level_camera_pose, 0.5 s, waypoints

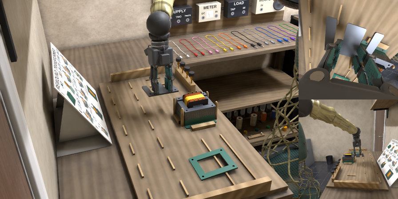R 18 586 1088, 1 98 -19, 93 6 35, 39. Camera 728, -3 51 86, 100 5 0
R504646522501598481593506535039

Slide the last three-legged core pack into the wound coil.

R537641492504598482595502530029
